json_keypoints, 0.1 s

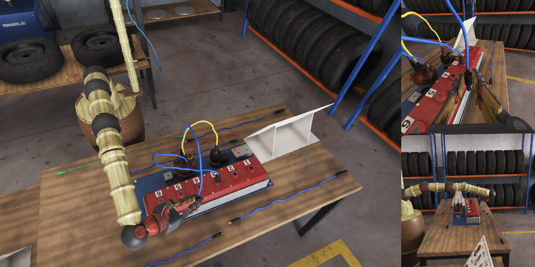R 814 202 198, -26 86 -45, 96 29 1, 20. Base. Camera 1178 34 1059, -59 30 -75, 44 90 1
{"arm": {"points": [844.9, 99.4, 251.3, 794.4, 196.2, 197.7, 832.7, 208.0, 197.9]}, "base": [0.0, 0.0, 0.000]}

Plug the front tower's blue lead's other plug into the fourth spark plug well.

{"arm": {"points": [817.0, 121.5, 254.8, 765.2, 220.7, 210.3, 783.7, 228.4, 210.6]}, "base": [0.0, -0.1, 0.000]}
